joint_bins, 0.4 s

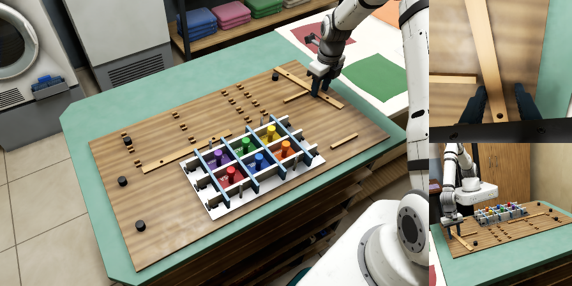R joints 40 49 91 0 39 -34, 519 -380 22, 0 -1 -100, -9 -100 1, 40. Torso joints 564. Base. Camera 119 373 719, 51 -39 -77, -65 -76 -5

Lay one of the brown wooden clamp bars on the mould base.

125 126 133 128 125 121 93 128 128 128 128
